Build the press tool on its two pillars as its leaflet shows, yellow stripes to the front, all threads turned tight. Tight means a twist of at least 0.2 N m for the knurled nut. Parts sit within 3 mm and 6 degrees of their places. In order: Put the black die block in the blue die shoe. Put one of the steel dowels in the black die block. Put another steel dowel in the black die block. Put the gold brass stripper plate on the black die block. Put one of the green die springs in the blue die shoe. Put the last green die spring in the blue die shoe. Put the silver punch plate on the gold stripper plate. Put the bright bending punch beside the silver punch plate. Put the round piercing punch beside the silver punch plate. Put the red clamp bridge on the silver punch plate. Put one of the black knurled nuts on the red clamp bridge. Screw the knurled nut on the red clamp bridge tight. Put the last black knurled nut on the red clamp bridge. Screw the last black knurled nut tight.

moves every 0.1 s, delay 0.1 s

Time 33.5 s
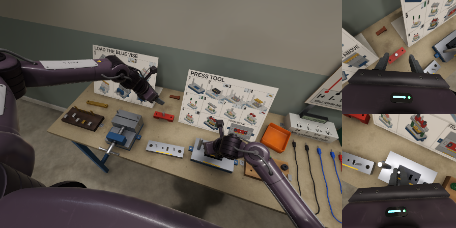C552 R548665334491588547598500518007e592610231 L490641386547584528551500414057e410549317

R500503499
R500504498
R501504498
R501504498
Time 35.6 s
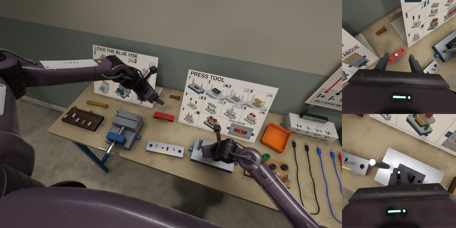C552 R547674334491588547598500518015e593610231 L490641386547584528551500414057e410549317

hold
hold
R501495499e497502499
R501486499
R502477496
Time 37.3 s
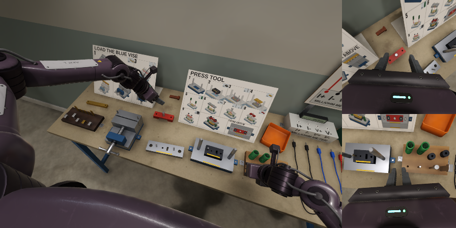C552 R589660307510587548598500479015e610595198 L490641386547584528551500414057e409550317

R536514502500508499500
R522520503500505499500
R510520501
R501513499
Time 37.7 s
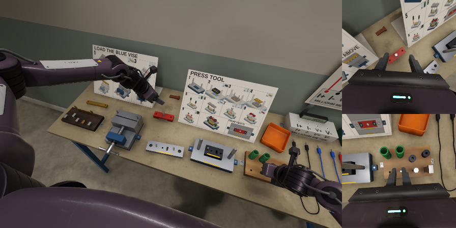C552 R606666307516587546594500467015e611593198 L490641386547584528551500414057e409549317

R499505498
hold
hold
hold
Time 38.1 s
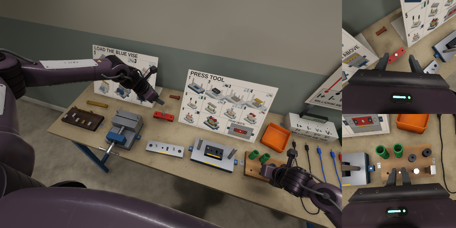C552 R606670307516587546594500467015e611594199 L490641386547584528551500414057e409549317

R501508499500500500506
R501517498
R500519498500500501500
R499515499
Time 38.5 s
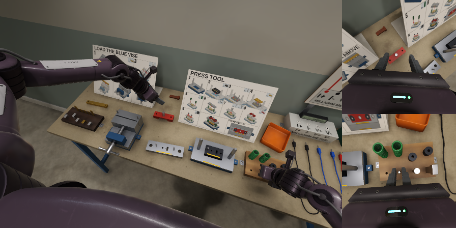C552 R607674307516587546594500467015e610595199 L490641386547584528551500414057e409549317

R500508499
hold
hold
hold
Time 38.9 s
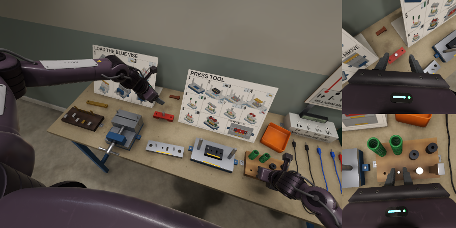C552 R607678307516587546594501467021e609596200 L490641386547584528551500414057e409549317

hold
hold
R500499499500500500479
hold
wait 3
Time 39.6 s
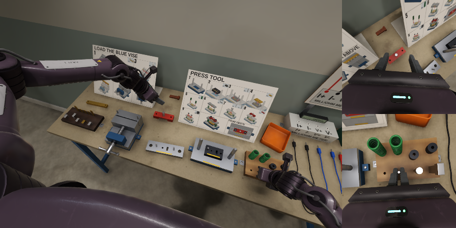C552 R607678307515587546594501467007e610596200 L490641386547584528551500414057e409549317

hold
R499494499e497503500
R499484499
R496475499
R491469499
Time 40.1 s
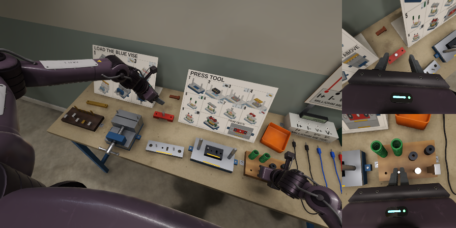C552 R606673307516587546594501467006e609596199 L490641386547584528551500414057e409549317

R479471498
R462478498
R449484502
R445487508e479525516
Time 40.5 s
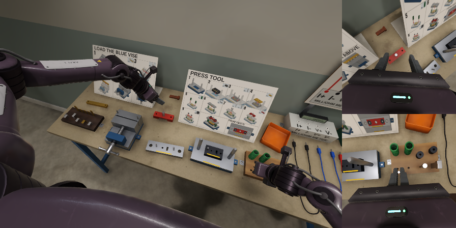C552 R594662307516587546594501467006e610595198 L490641386547584528551500414057e409549317

R446488514e474528523
R448488519e474526530
R454489526e473523537
R461490533500500500500e472520542
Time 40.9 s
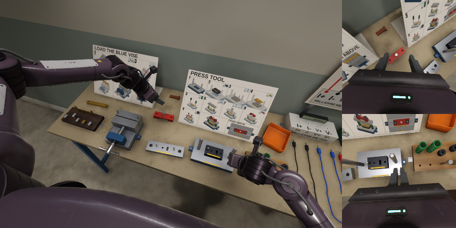C552 R570657315516587546594500467006e600606208 L490641386547584528551500414057e410549317

R475498533e482511539
R493513526e498500529
R504521516
R506521505
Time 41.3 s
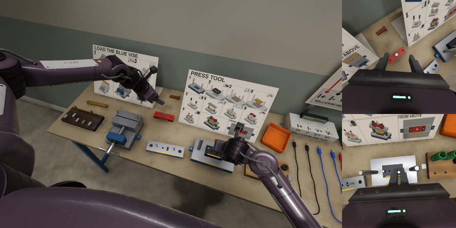C552 R562659328516588545594500467006e594611223 L490641385547584528551500414057e410549317

R503515499
R501506497
hold
hold
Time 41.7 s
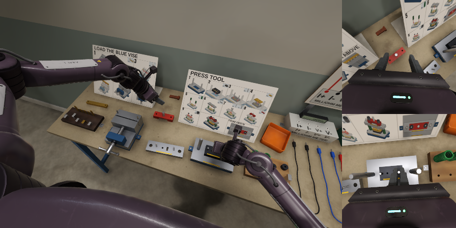C552 R563665329516587546594500467006e597609226 L490641386547584528551500414057e409549317

hold
R501501499
R501502498
R501503498
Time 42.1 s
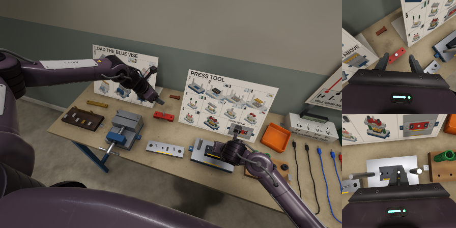C552 R563665329516587546594500467006e597609225 L490641386547584528551500414057e410549317

R501504499
R501504499
R500504499
R500505499
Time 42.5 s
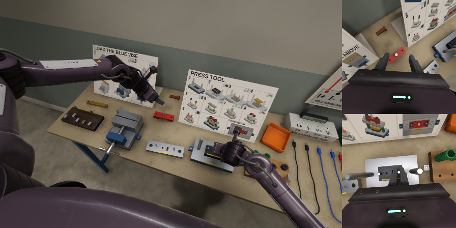C552 R563667329516587546594500467006e597608226 L490641386547584528551500414057e409549317

R501505498
R501507499
R501505500
R500504499
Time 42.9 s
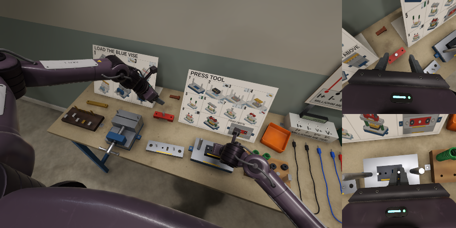C552 R563669329516588546594500467006e598608226 L490641386547584528551500414057e410549317

R500504499
R500504499
R500504499
R500505499
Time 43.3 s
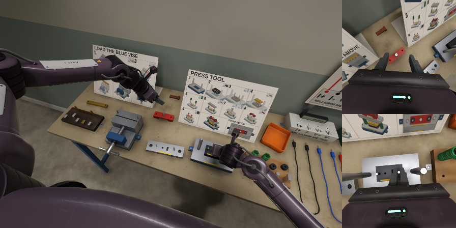C552 R563671329516587546594500467006e598607227 L490641386547584528551500414057e409549317

R500504499
R500503499
hold
hold
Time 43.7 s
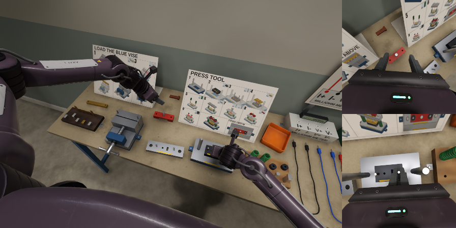C552 R563673329516587546594500467006e599607227 L490641386547584528551500414057e410549317

hold
R500499499500500500510
R500499499500500500508
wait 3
R501500498
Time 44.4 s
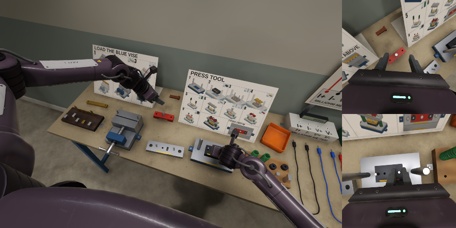C552 R563673329516588546594500467016e599607227 L490641386547584528551500414057e409549317

Re502498503
Re508492510
Re512487516
Re512486518
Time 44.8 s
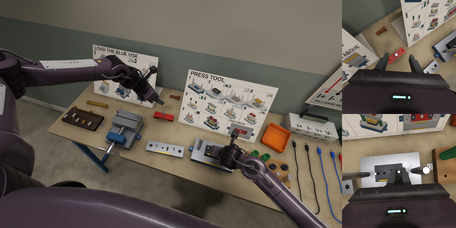C552 R563673329516587546594500467014e601606229 L490641386547584528551500414057e410549317

Re512485519
R500499499e511485519
Re509485519
R500491499
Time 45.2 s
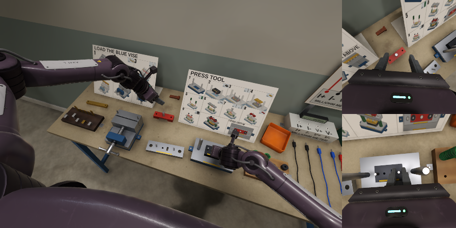C552 R563673329516587546594500467014e606599236 L490641385547584528551500414057e409549317

R501480499
R500470498e500499500
R500463498500498500500
R508459499499495500500
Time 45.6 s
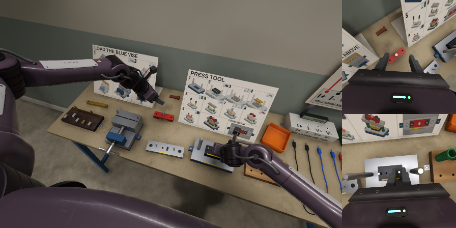C552 R563666329516587546594500467014e608596238 L490641385547584528551500414057e409549317

R519458498497493501500e507492503
R534466498497492501500e518482498
R548478497497491500500
R555485496497490500500
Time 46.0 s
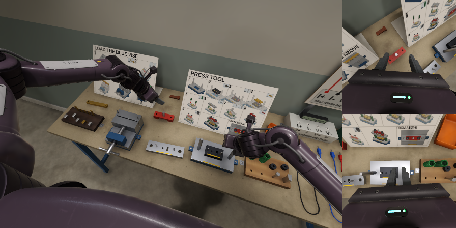C552 R571649328511589545597500476014e613592237 L490641385547584528551500414057e410549317

R556488496497491501500
R554490497498492501500
R550491497498492500500
R539493497498494500500
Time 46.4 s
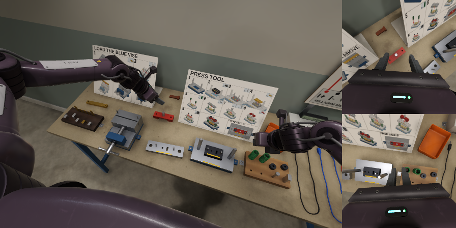C552 R595643327504591542600500490014e622581228 L490641386547584528551500414057e409549317

R527495498499496500500
R514497499
R504498499
R500499498
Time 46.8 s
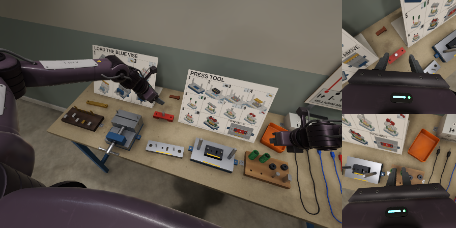C552 R608641326501591541600500497014e624576225 L490641386547584528551500414057e409549317

hold
hold
hold
B500499500
B500493500
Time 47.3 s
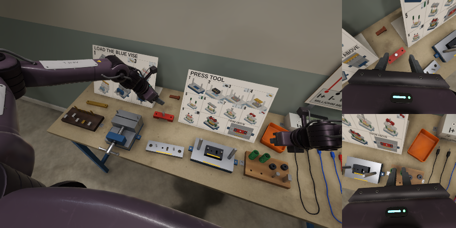C552 R608641326501591541600500497014e625576225 L490641385547584528551500414057e409549317

B500484500
B500475500
B499467500
B499459500
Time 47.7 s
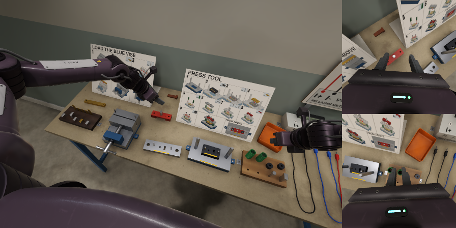C552 R609641326502591541600500497014e627576224 L491641385547584527551499414057e411549316

B500453499
B500448499
B499444500
B499441500
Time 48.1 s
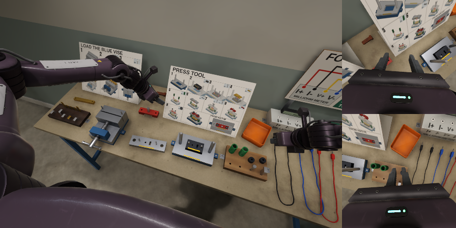C552 R609641326501591541600500497014e625576225 L490641385547584528551500414057e410549317

B499440500
B500440500
B500442499
B499444499
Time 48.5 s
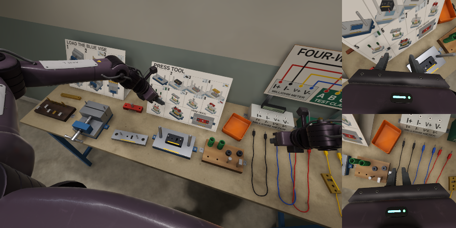C552 R608641326501591541600500497014e625576225 L490641386547584528551500414057e409549317

B499449500
B500454500
B500461500
B500469500
